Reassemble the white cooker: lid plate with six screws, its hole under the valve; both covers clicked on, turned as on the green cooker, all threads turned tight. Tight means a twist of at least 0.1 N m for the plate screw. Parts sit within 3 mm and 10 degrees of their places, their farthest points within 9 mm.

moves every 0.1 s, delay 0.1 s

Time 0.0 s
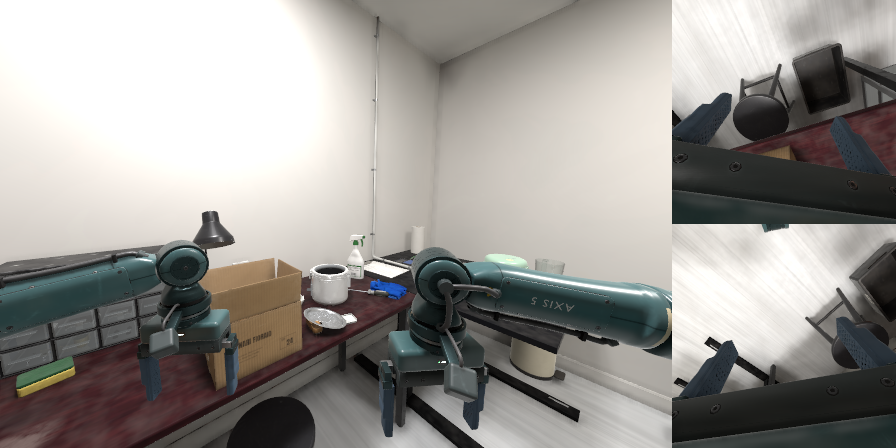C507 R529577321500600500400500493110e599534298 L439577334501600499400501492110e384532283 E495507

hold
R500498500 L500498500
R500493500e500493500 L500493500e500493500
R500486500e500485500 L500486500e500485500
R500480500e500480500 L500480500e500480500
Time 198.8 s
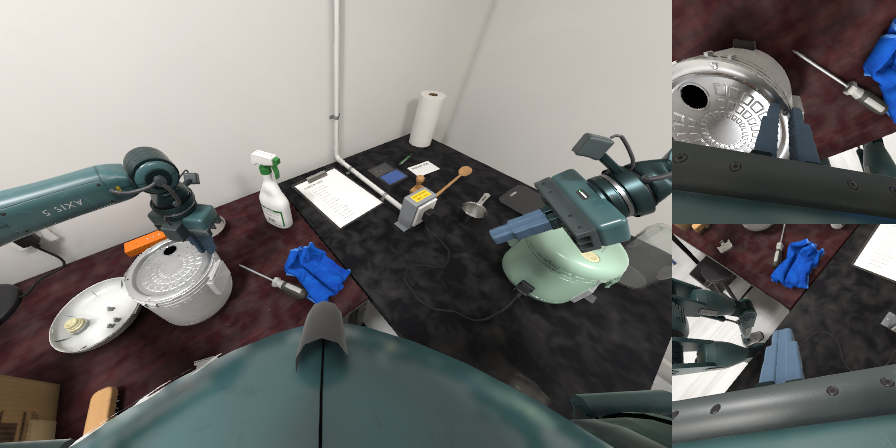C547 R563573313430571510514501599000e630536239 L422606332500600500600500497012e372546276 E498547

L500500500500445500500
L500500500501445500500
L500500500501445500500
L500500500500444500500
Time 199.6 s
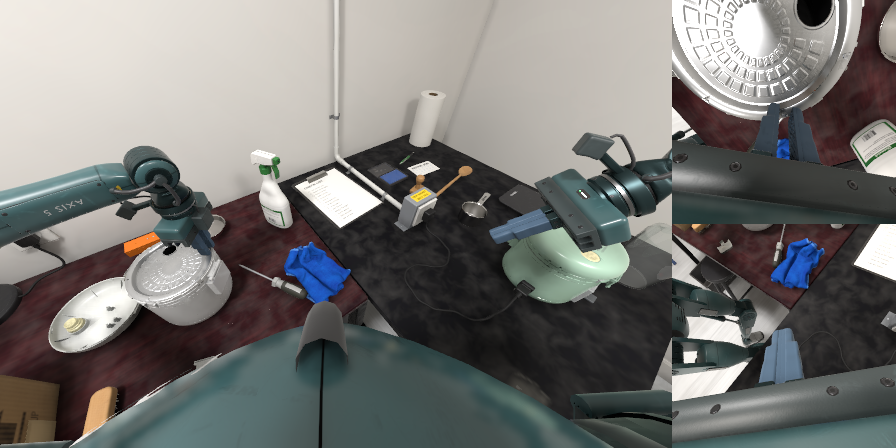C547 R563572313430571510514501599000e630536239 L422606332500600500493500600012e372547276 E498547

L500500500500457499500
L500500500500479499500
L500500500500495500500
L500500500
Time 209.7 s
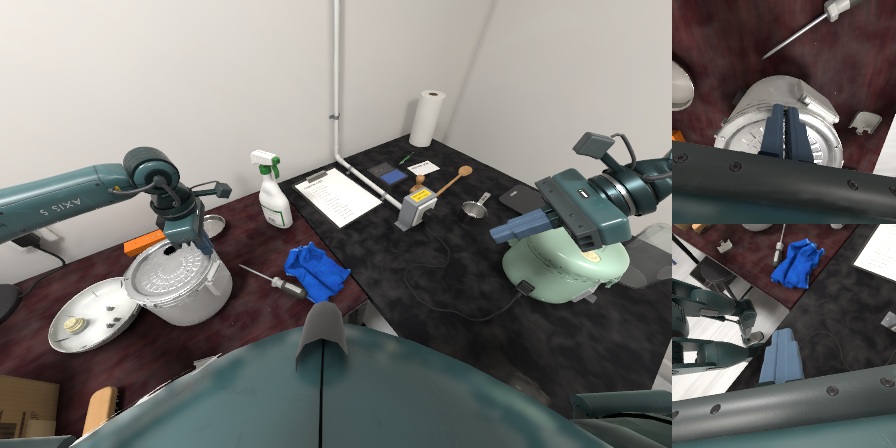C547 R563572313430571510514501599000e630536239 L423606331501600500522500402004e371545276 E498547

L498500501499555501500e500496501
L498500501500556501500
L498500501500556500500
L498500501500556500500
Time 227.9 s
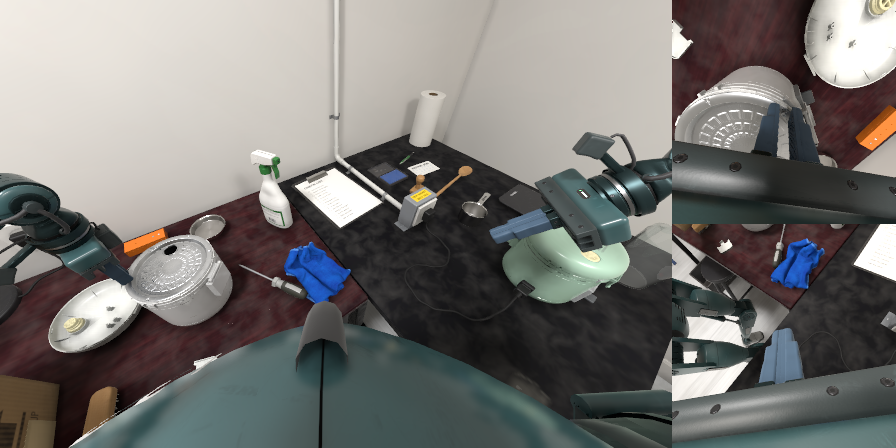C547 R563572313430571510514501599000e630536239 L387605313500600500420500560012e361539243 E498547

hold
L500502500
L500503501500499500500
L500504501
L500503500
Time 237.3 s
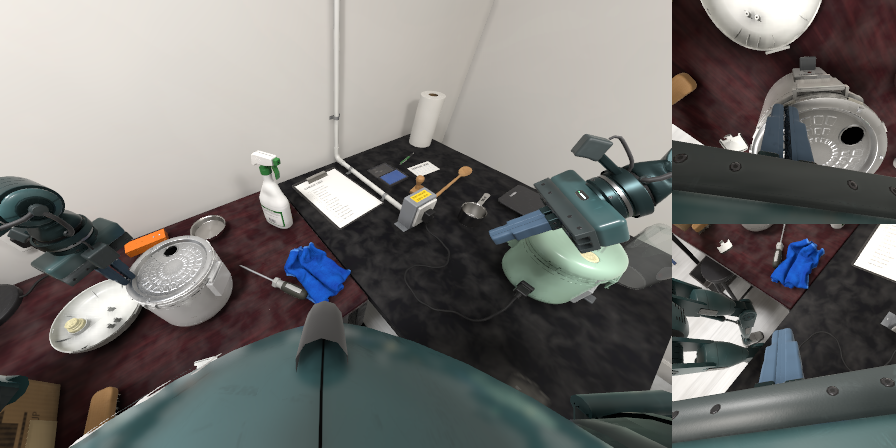C547 R563573313430571510514501599000e630536238 L387606313500600500544500590004e361541244 E498547

L501499499499556500500
L500500499499556499500
L500500499499556499500
L500500499499556500500
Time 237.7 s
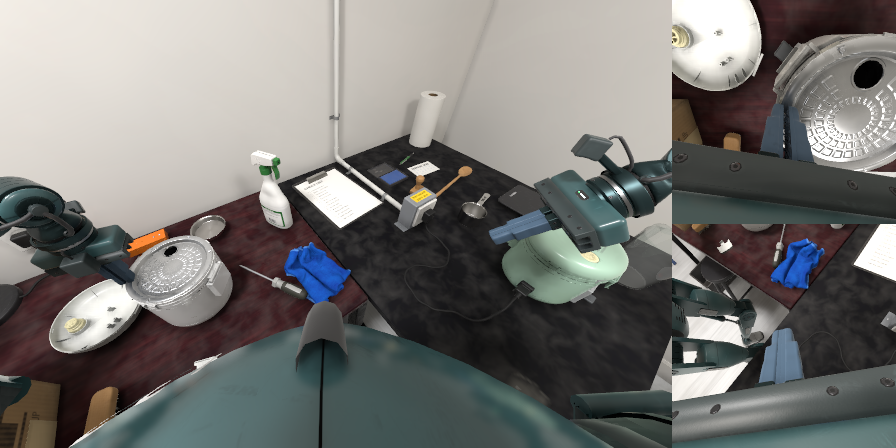C547 R563573313430571510514501599000e630536238 L387606313500600500596500528004e361541244 E498547

L500499499499556500500
L500499499499557500500
L500500499499556500500
L499500499500555500500
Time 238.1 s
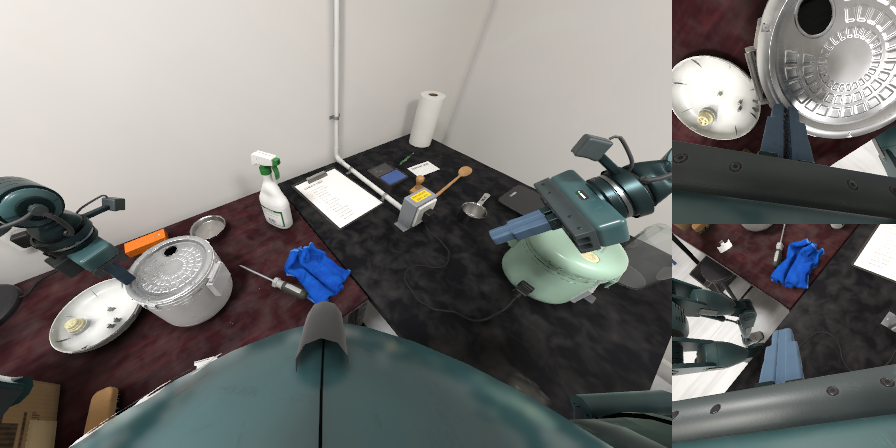C547 R563573313430571510514501599000e630536238 L387606313500600500585500447004e361541244 E498547

L499499499500556500500
L499499499499556501500
L499499500499556501500
L499499500499557501500
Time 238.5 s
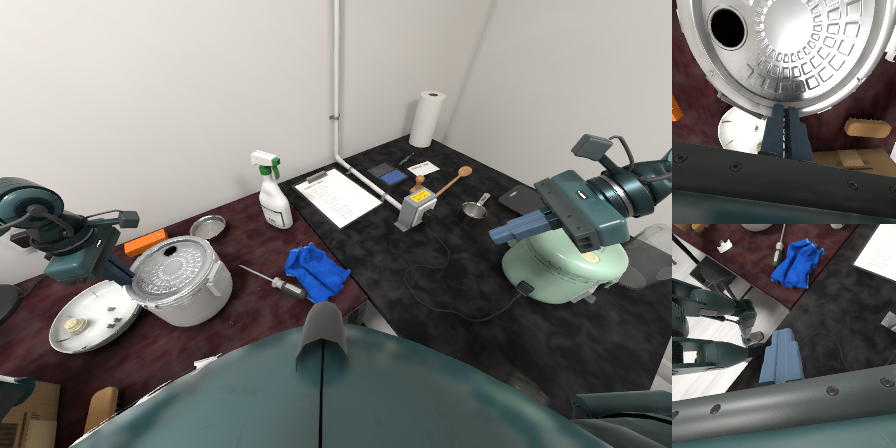C547 R563573313430571510514501599000e630536238 L387606313501600500518500402004e361541243 E498547

L499499500500556501500
L499499500500556501500
L499499500499557501500
L499499500499556501500
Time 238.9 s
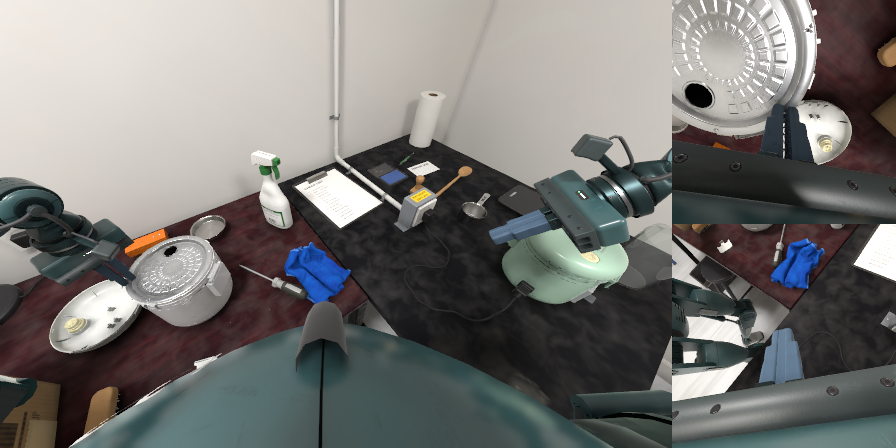C547 R563573313430571510514501599000e630536238 L387606313500600500439500421004e361541243 E498547

L500499500500557501500
L500499500500556500500
L500500500499557500500
L500500500500544501510
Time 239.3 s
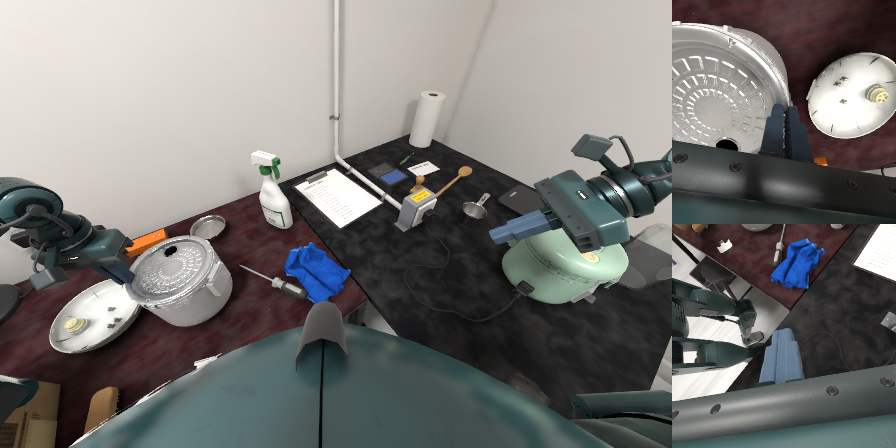C547 R563573313430571510514501599000e630536238 L387606313501600500400501492004e361541243 E498547

L500499500500522501508
hold
hold
L500501500500487500500
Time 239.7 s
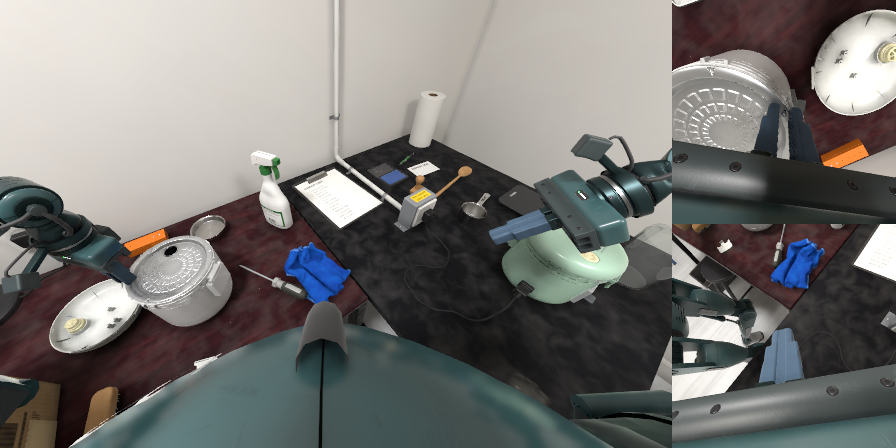C547 R563573313430571510514501599000e630536239 L387606313500600500403500522012e361541243 E498547

L500500500500465500500
L500500500501449500500
L501500500501445500500
L500500500501444500500
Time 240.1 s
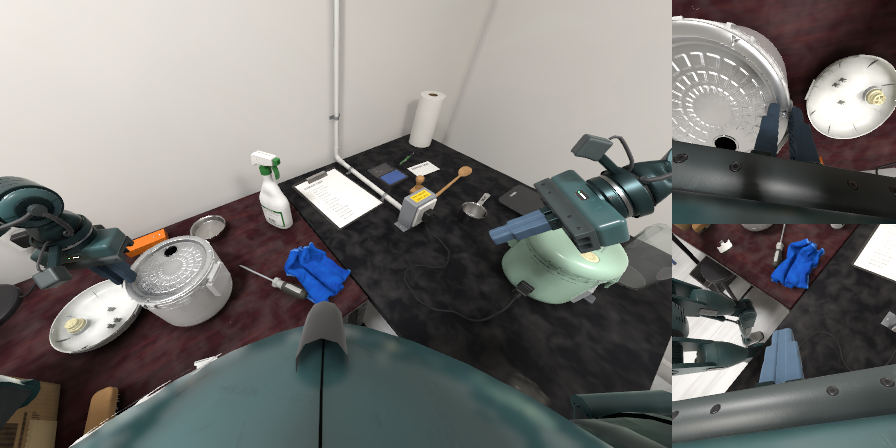C547 R563573313430571510514501599000e630536238 L387606313500600500405500468012e361542243 E498547

L500500500500444500500
L500500500500444500500
L500500500501443500500e499496500
L500500500501444500500
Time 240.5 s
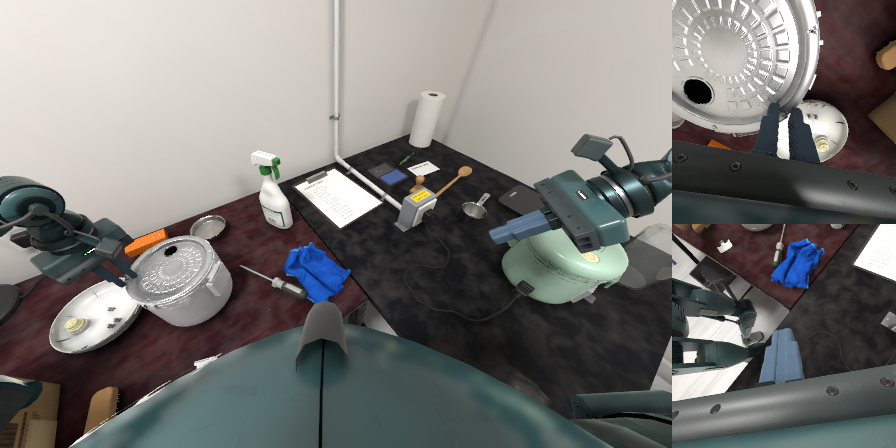C547 R563573313430571510514501599000e630536238 L387606313500600499461499408012e361542244 E498547

L500500500501445500500
L500501500501444500500
L500500500501444500500
L500500499501444500500
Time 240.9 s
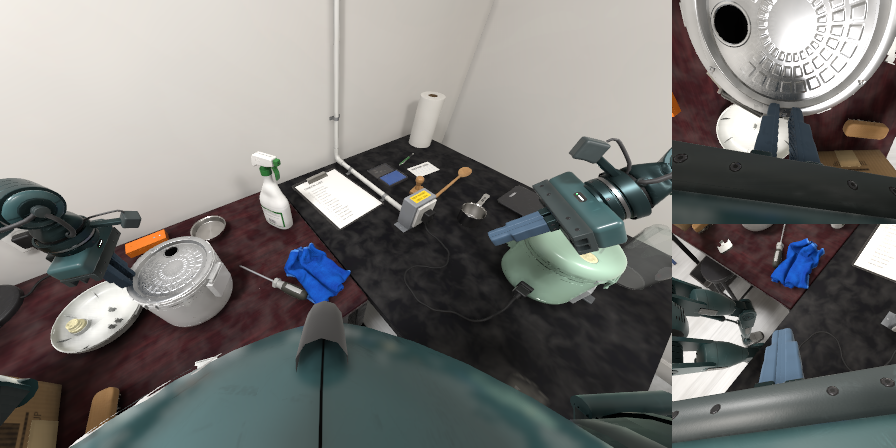C547 R563574313430571510514501599000e630536238 L387607313500600500541500409012e361542244 E498547

L500500500501444500500
L500500500501444500500
L500500500501444500500
L500500500501444500500
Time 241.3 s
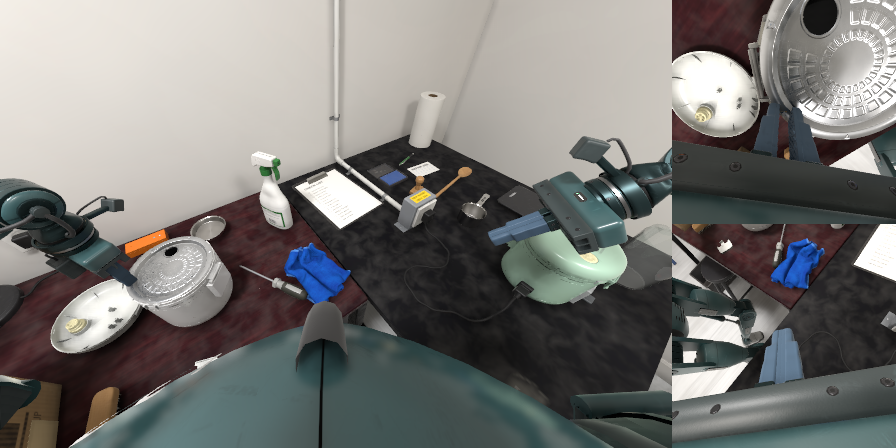C547 R563574313430571510514501599000e630536238 L387607313500600500595500470012e361542243 E498547

L500500500500444500500
L500500500500444500500
L500500500501444500500
L500500500501443500500
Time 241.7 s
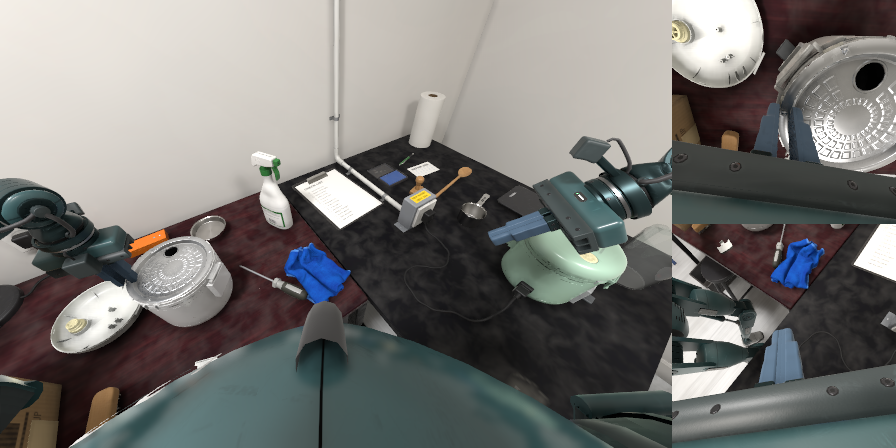C547 R563574313430571510514501599000e630536238 L387607313500600500586500551012e361542244 E498547

L500500500501444500500
L500500500501444500500
L500500500501445500500
L500500500500445500500
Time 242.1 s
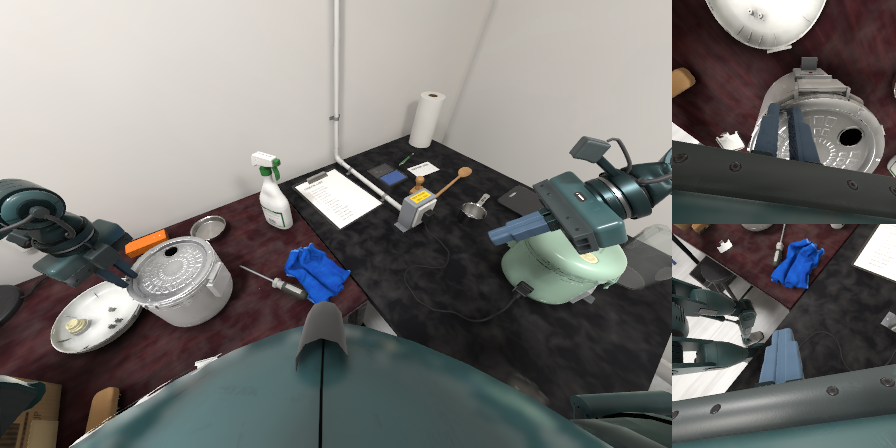C547 R563574313430571510514501599000e630536238 L387607313500600500519500598012e361542243 E498547

L500500500500444500500
L500500500501444500500
L500500500501444500500
L500500500500457500500
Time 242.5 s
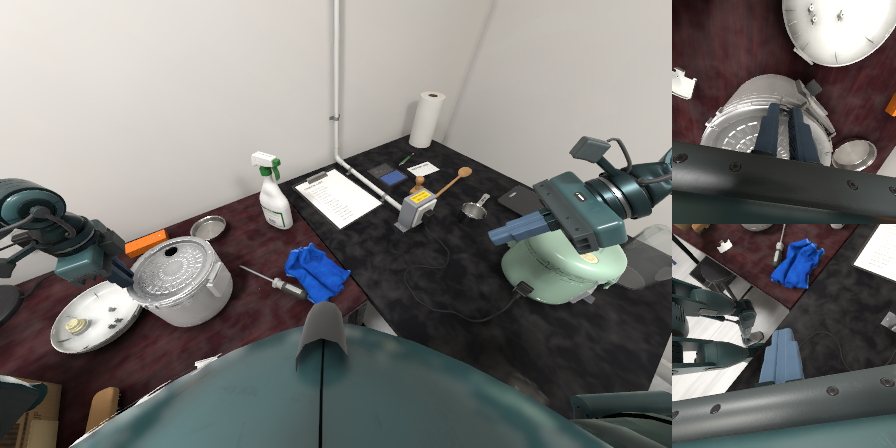C547 R563574313430571510514501599000e630536238 L387607313500600500440500580012e361542243 E498547

L500500500500479500500
hold
hold
L500500500500500500488
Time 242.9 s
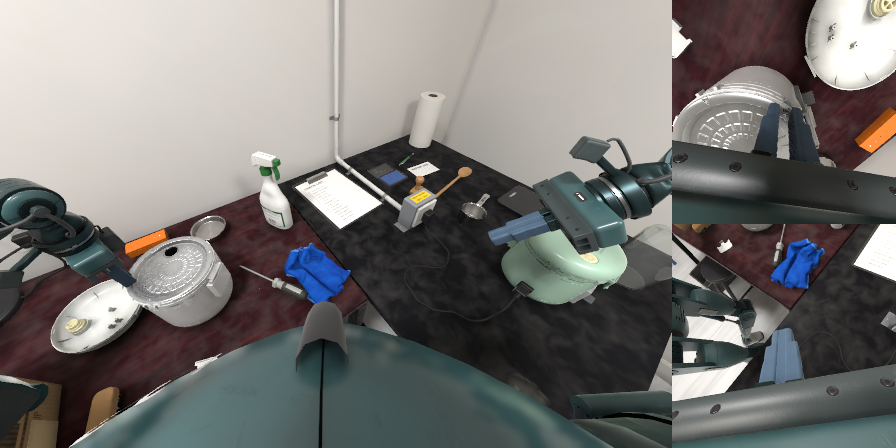C547 R563574313430571510514501599000e630536239 L387607313500600500420500560012e361542244 E498547

hold
hold
hold
L500500500500504500500
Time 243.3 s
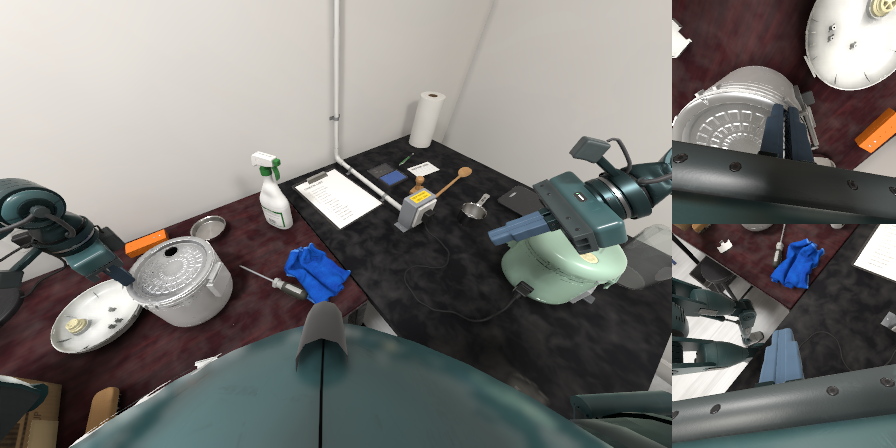C547 R563574313430571510514501599000e630536238 L387607313500600500420500559004e361542243 E498547

L500500500500524500500
L500500500499544500500
L500500500499554500500
L500500500499556500500
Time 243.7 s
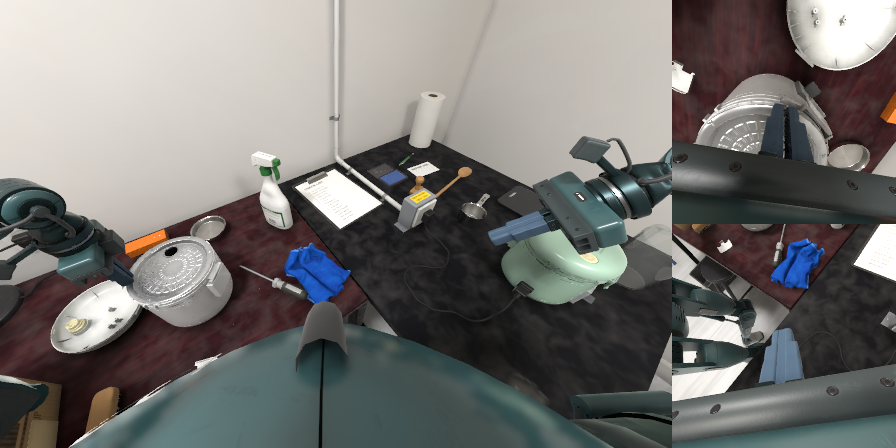C547 R563574313430571510514501599000e630536239 L386607313500600500452500588004e361542243 E498547

L500500500499557500500
L500500500499556500500
L500500500499556500500
L500500499500556500500
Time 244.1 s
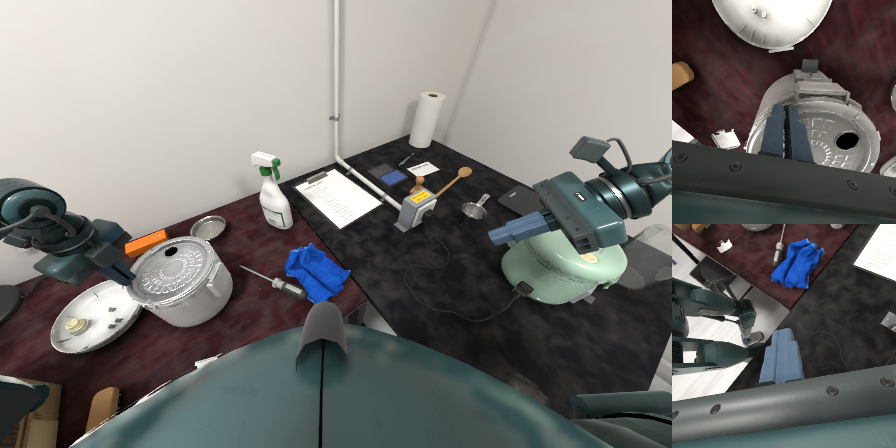C547 R563574313430571510514501599000e630536238 L386607313500600500533500594004e361543244 E498547

L500500499499557500500
L500500499499557500500
L500500499499557500500
L500500499499556500500
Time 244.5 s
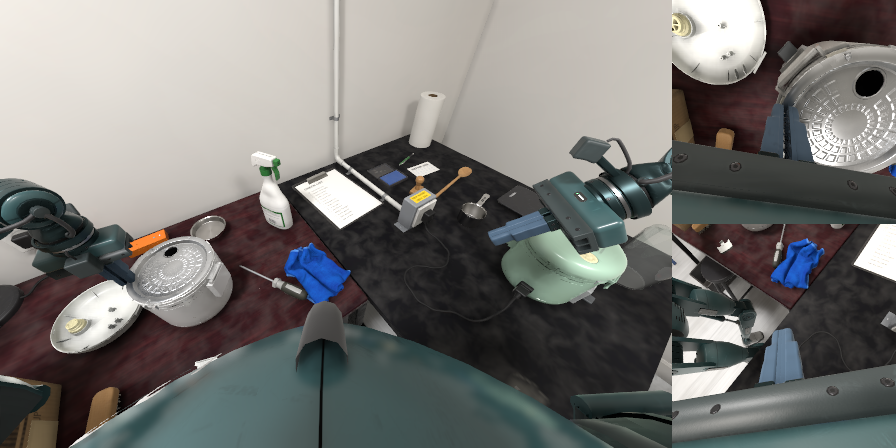C547 R563574313430571510514501599000e630536238 L386607313500600500593500538004e361542243 E498547

L500500499499556500500
L500500499499556500500
L500499499499556500500
L500499499499556500500
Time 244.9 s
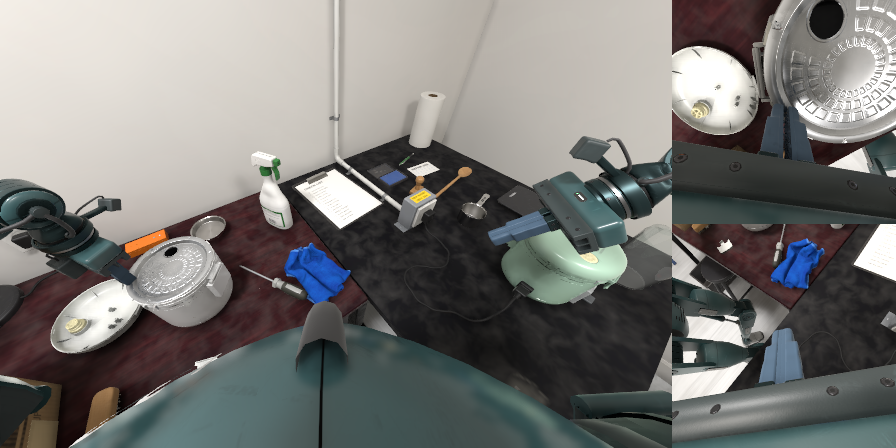C547 R563574313430571510514501599000e630536238 L387607313500600501590500456004e361542243 E498547

L500500499499556500500
L499500499499556500500
L499500499499556500500
L499499500499556501500
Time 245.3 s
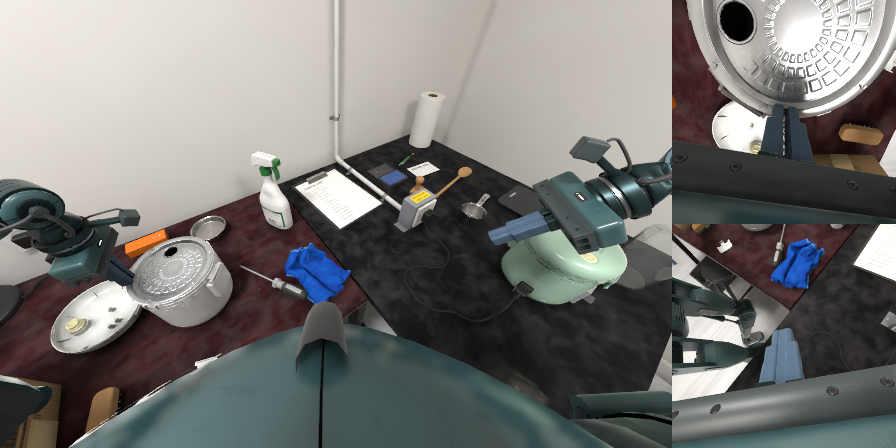C547 R563574313430571510514501599000e630536238 L387607313501600500528500404004e361542243 E498547

L499499500499556501500
L499499500499556500500
L499500500500556500500
L499500500500556500500
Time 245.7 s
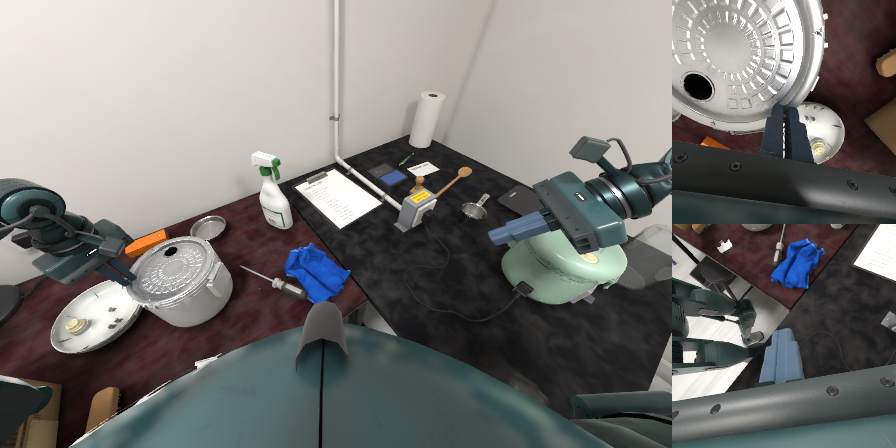C547 R563574313430571510514501599000e630536238 L387607313500600500447500415004e361543243 E498547

L500499500499556501500
L500499500499556501500
L500499500500556500500
L500499500500553500510
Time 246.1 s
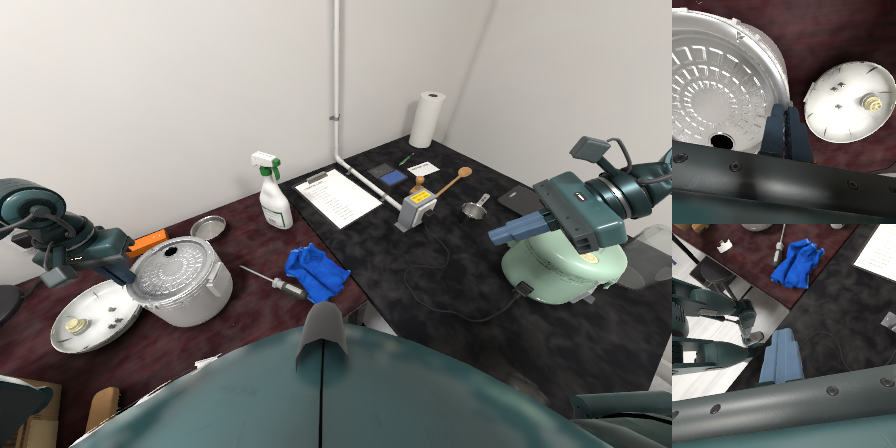C547 R563574313430571510514501599000e630536238 L387607313500600500402500482004e361543243 E498547

L500499500500533501508
L500500500500513501500
hold
L500501500500496500500
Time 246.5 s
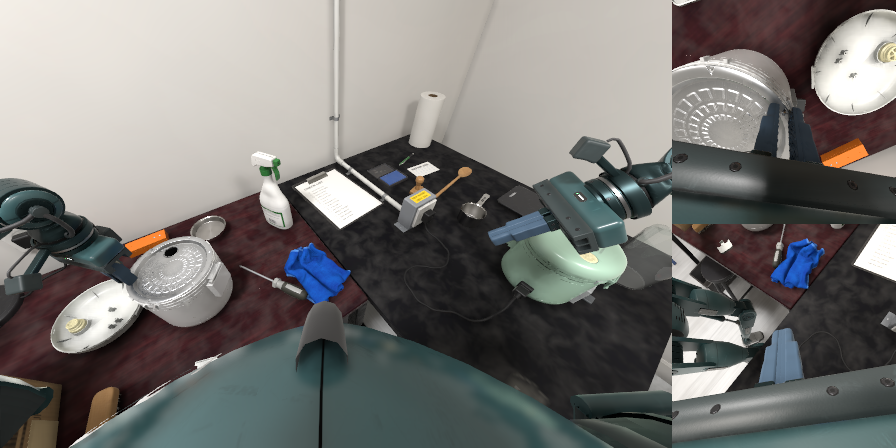C547 R563574313430571510514501599000e630536239 L387607313500600500403500522012e361543243 E498547

L500500500500476500500
L500500500500456500500
L500500500501446500500
L500500500501444500500
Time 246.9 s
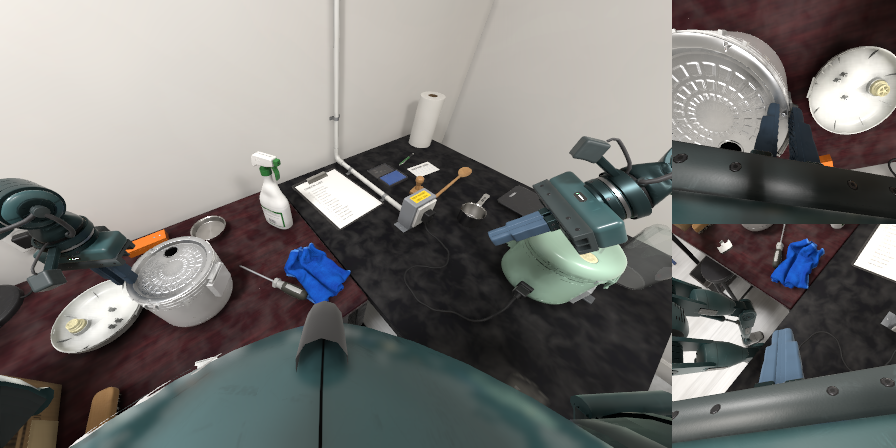C547 R563574313430571510514501599000e630536239 L387607313500600500402500478012e361543243 E498547

L500500500501444500500
L500500500501445500500
L500500500501445500500
L500500500501444499500
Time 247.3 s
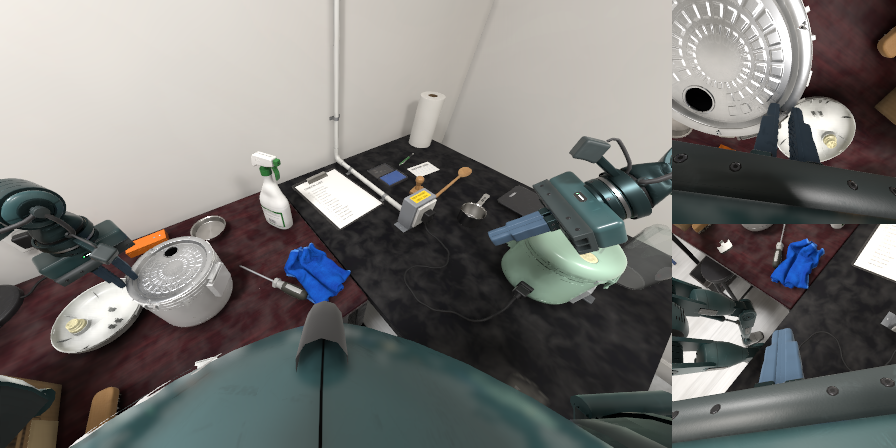C547 R563574313430571510514501599000e630536239 L387607313499600500451500413012e361543243 E498547

L500500500501444499500
L500500500500444500500
L500500500500444500500
L500500500501443500500e499496502
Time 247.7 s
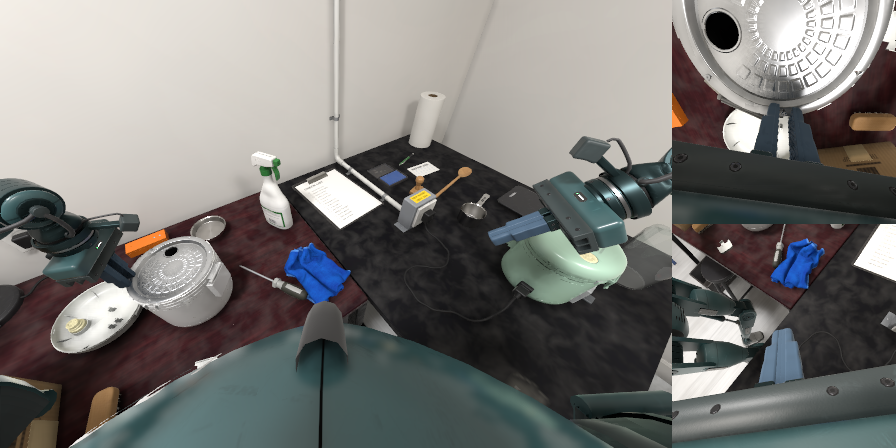C547 R563574313430571510514501599000e630536239 L387607313500600500532500405012e361543243 E498547

L500500500501444500500
L500499500501444500500
L500500500500445500500
L500500500500444500500
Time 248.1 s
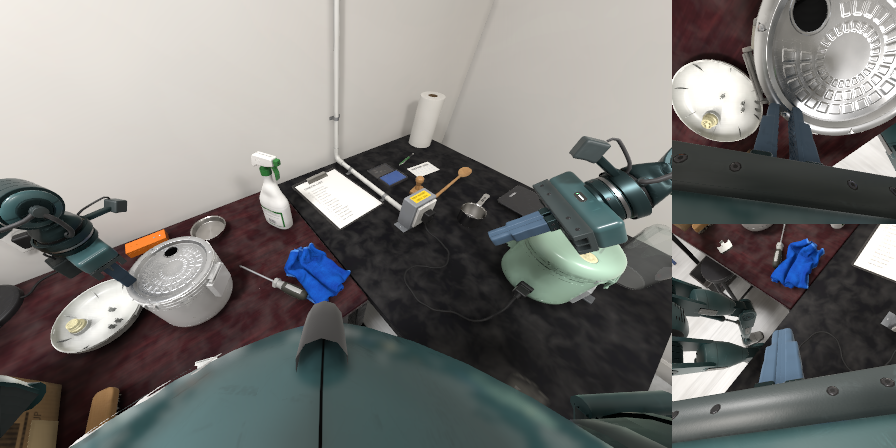C547 R563574313430571510514501599000e630536238 L386607313500600500592500460012e361542243 E498547

L500500500501444500500
L500500500501444500500
L500500500501445500500
L500500500500444500500
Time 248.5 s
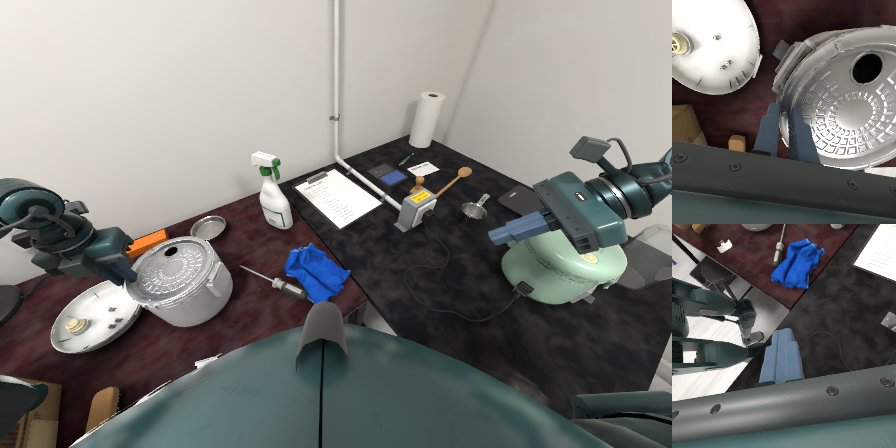C547 R563574313430571510514501599000e630536239 L386607313500600500591500542012e361542243 E498547

L500500500500445500500
L500500500501444500500
L500500500501444500500
L500500500500444500500
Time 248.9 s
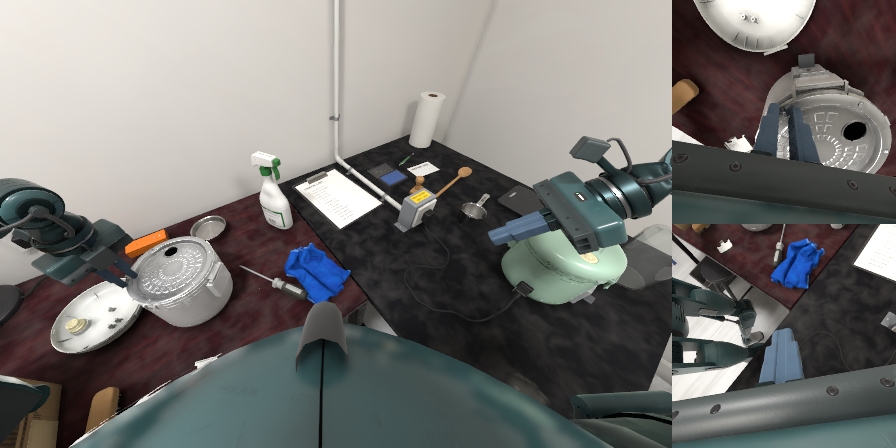C547 R563574313430571510514501599000e630536238 L386607313500600500530500595012e361542243 E498547

L500500500500444500500
L500500500501444500500
L500500500501445500500
L500500500500448500500
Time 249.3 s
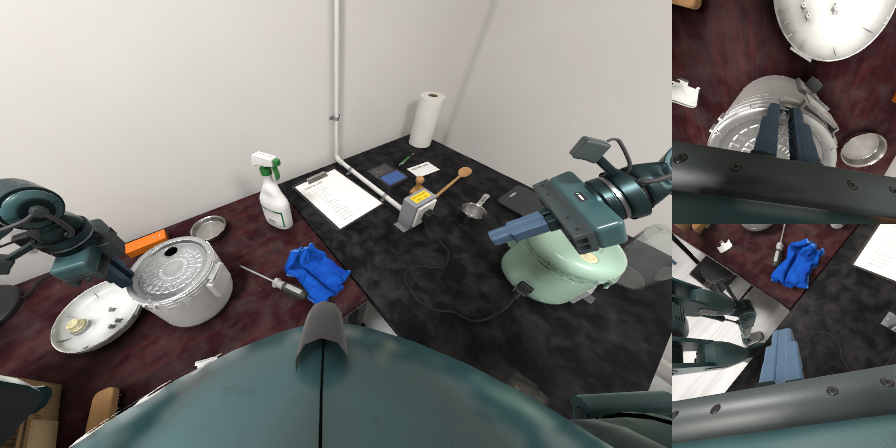C547 R563574313430571510514501599000e630536239 L387607313500600500449500586012e361542243 E498547

L500500500500467500500
L500500500500488500500
hold
hold
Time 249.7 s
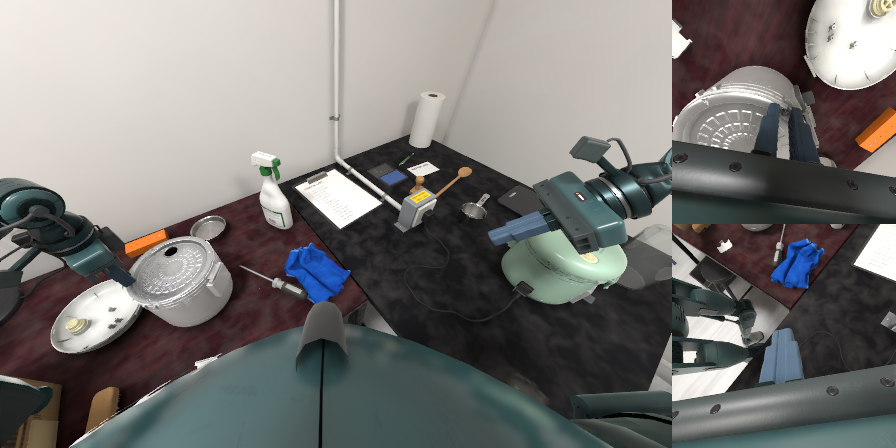C547 R563574313430571510514501599000e630536239 L386607313500600500420500560012e361543243 E498547

L500500500500500500488
L500501500
hold
hold
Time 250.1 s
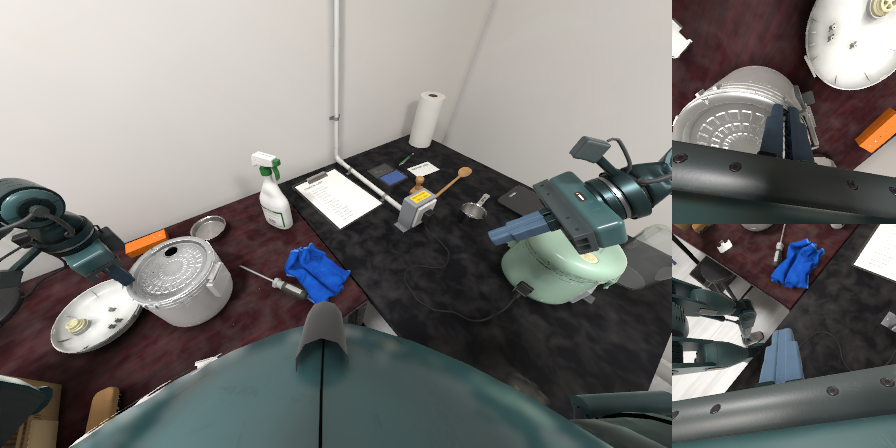C547 R563574313430571510514501599000e630536239 L386607313500600500420500560004e361543243 E498547

L500501500500504500500
L500501500500523500500
L500501500500544500500
L500501500499554500500
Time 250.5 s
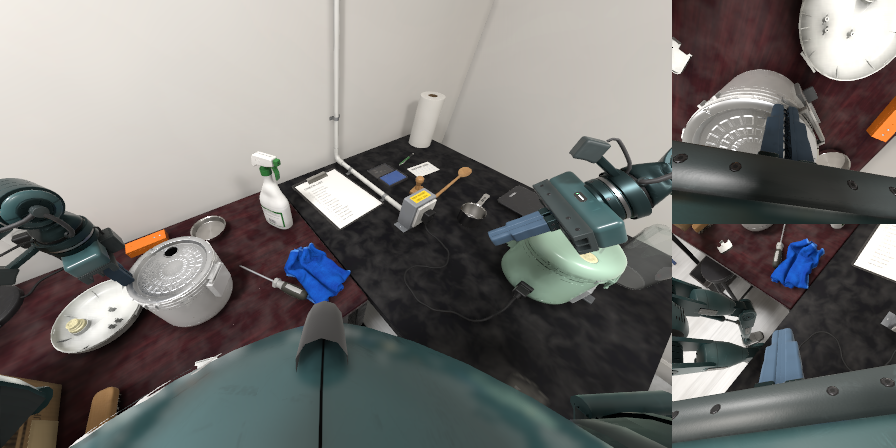C547 R563574313430571510514501599000e630536239 L386607313500600500436500577004e361543243 E498547

L500501499499556500500
L500501499499556500500
L500501499499555500500
L500501499499556500500
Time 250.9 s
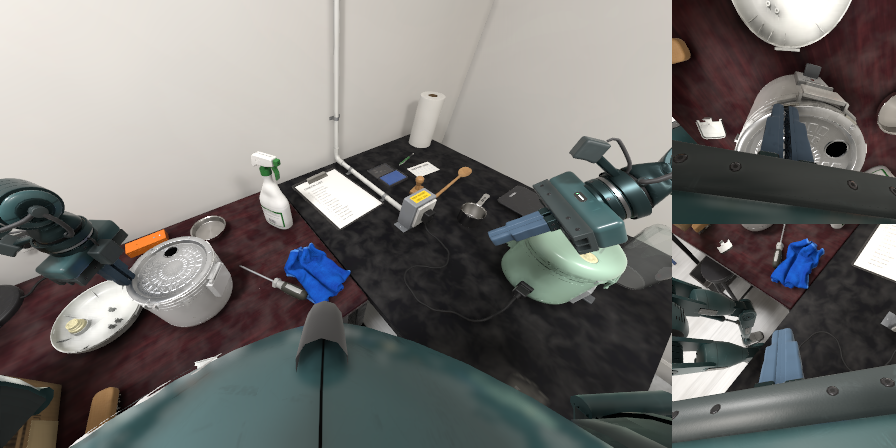C547 R563574313430571510514501599000e630536238 L386607313500600500514500599004e361542243 E498547

L500501499499556500500
L500501499499555500500
L500501499499556500500
L500501499499556500500
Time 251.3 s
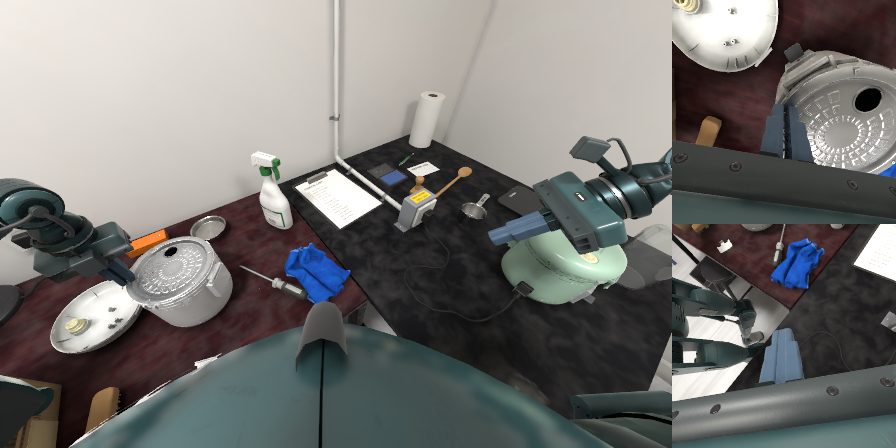C547 R563574313430571510514501599000e630536238 L386607313500600500582500557004e361543243 E498547

L500501499499557500500
L500501499499556500500
L500500499499556500500
L500500499499556500500
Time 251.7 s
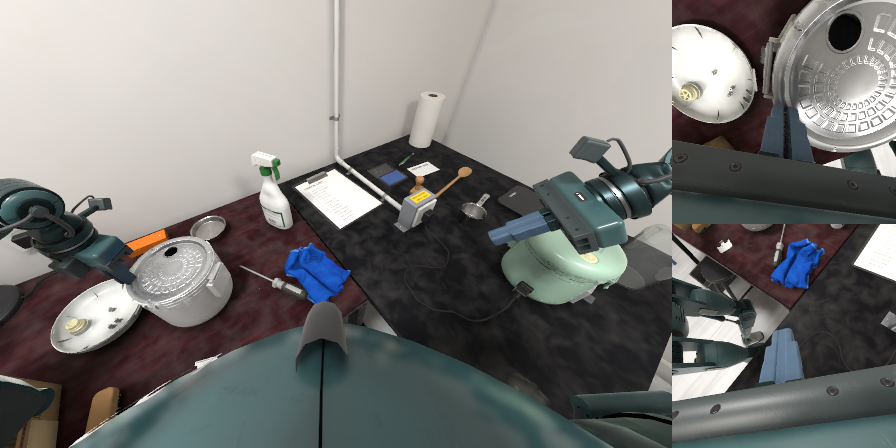C547 R563574313430571510514501599000e630536238 L387607313500600500597500476004e361543243 E498547

L500500499499556500500
L500500499499556500500
L500500499499556500500
L500500499499556500500
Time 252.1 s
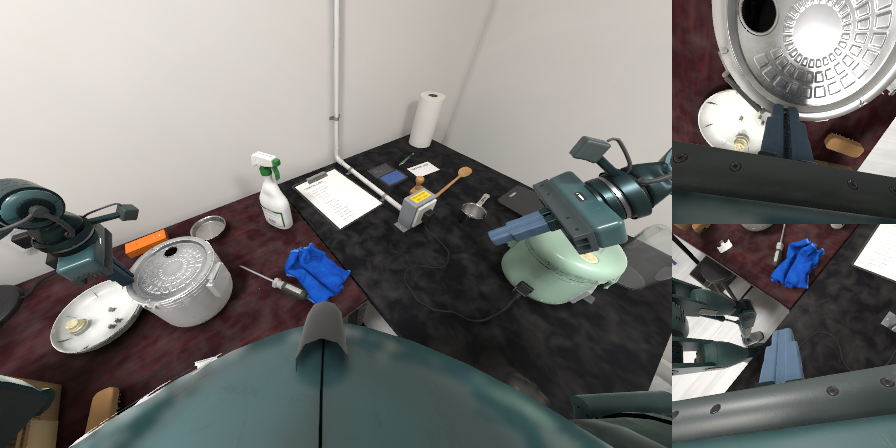C547 R563574313430571510514501599000e630536238 L387607313500600500547500412004e361543243 E498547

L500500499499556500500
L500500499499556500500
L500500499499557500500
L500500499499556500500
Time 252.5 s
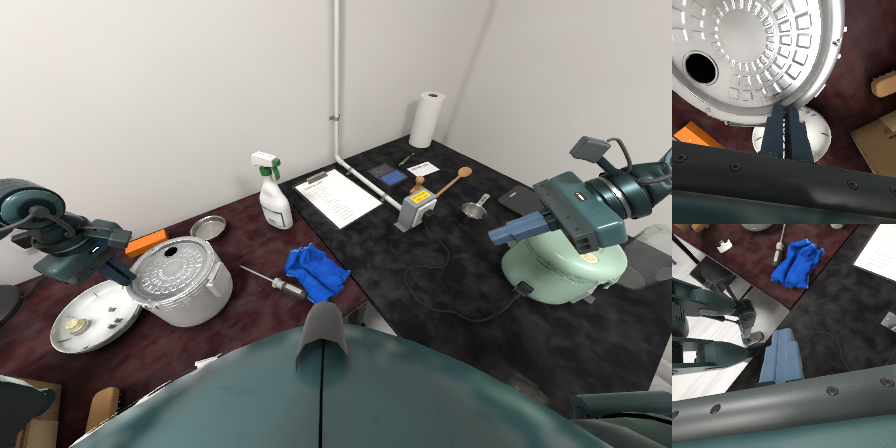C547 R563574313430571510514501599000e630536238 L387607313500600500466500406004e361543243 E498547

L500500499499556500500
L500500499499557500500
L500500500500557500500
L500500500500556500500
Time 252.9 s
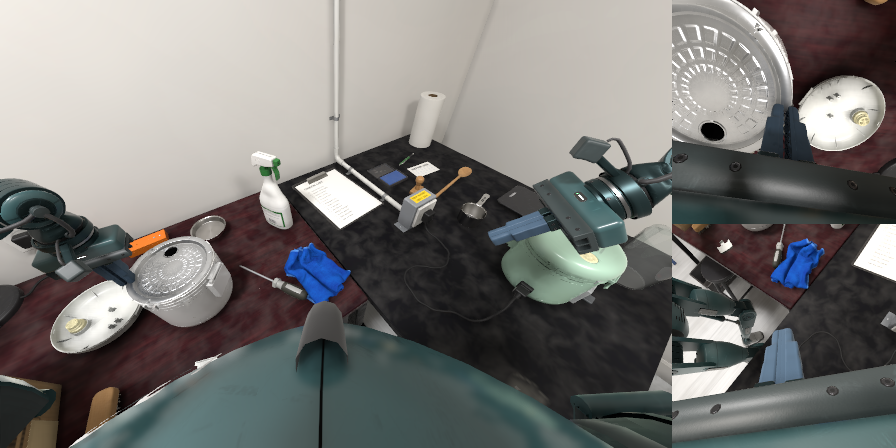C547 R563574313430571510514501599000e630536238 L387607313500600500407500463004e361543243 E498547

L500500500499552500510
L500500499499533501508
L500500500500512500500
hold
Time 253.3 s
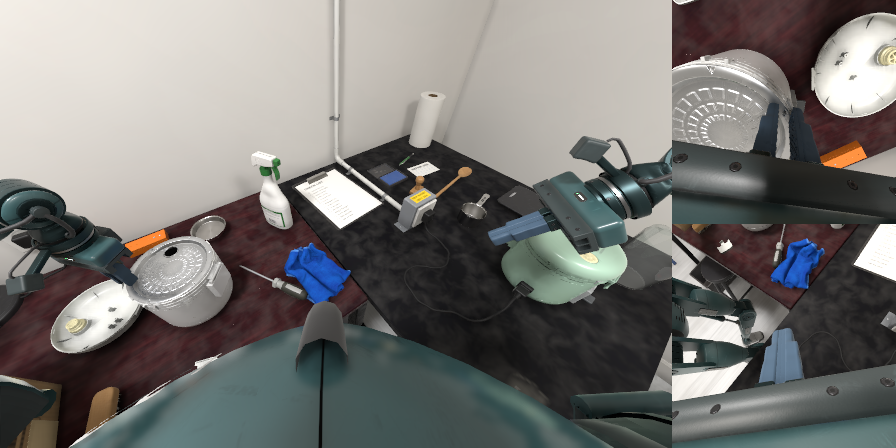C547 R563574313430571510514501599000e630536238 L387607313500600500402500522012e361543243 E498547

L500500500500496500500
L500500500500476500500
L500500500501456500500e500498502
L500500500501446500500
